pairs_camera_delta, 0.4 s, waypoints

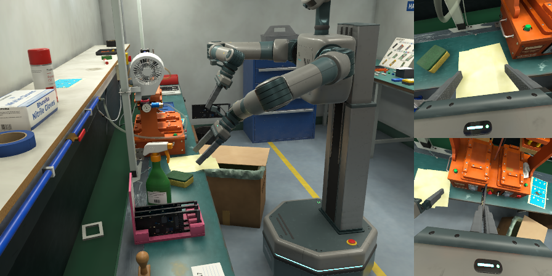R 6 -157 1794, -48 82 30, -12 -40 91, 5. L -39 73 1591, -67 72 16, -13 -33 93, 128. Base. Camera 632, -3 -94 -33

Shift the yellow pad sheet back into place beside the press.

R: position x=+0 y=+0 z=+0 grip=-5 | L: position x=-1 y=+19 z=+7 rotation rx=+0.4 ry=+0.2 rz=+0.1 | base forward=+0 left=+0 turn_left=+0.0
